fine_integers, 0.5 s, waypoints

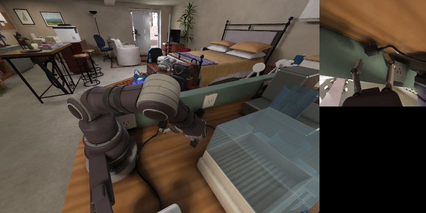R 227 11 60, -5 80 -60, -81 -39 -44, 54. Camera 43 -264 401, 39 70 -60, 87 -49 0
22735,1069,6048,-20471,10062,5685,5383

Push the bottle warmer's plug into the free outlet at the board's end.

23428,1954,4029,-20472,10074,5672,5385
